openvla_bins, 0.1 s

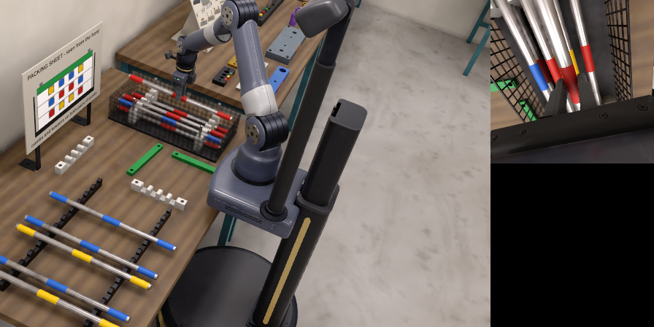R -251 -261 2098, -21 74 64, 34 -55 76, 19. Base. Camera 2137, 21 -74 -64

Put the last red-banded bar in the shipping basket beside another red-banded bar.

125 137 135 128 128 128 0 128 128 128
